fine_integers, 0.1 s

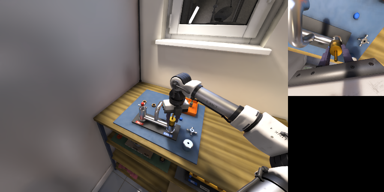R 671 -25 96, 0 0 -100, 32 -95 0, 35. Base. Camera 255 22 526, 79 20 -58, 25 -97 0
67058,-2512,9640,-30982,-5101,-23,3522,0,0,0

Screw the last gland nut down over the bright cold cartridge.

67058,-2510,9640,-31332,2117,-27,0,-10,-4,-1
